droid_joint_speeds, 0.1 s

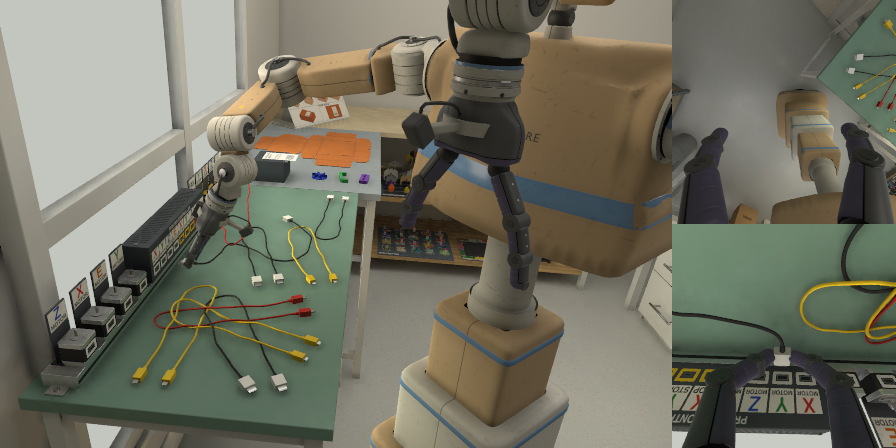R joints 73 59 -97 92 -59 -35 69, 439 -479 53, 34 -28 -90, 64 77 0, 14, tips 0 -18 146, 0 13 146. L joints 140 13 -119 97 -68 45 -100, 377 161 363, 0 0 -100, 0 -100 0, 126, tips 0 75 146, 0 -74 147. Torso joints 555. Base. Camera 749 447 583, -54 -73 -42, -81 58 5

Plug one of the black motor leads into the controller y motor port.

[0.04, -0.13, 0.00, -0.33, 0.03, 0.04, -0.20, 1.00, 0.000, 0.000, 0.000, 0.000, 0.000, 0.000, 0.00, 0.00, 0.00, 0.00, 0.00, 0.00, 0.00, 0.00, 0.000, 0.000, 0.000, 0.000, 0.000, 0.000, 0.000, 0.000, 0.000, 0.00]
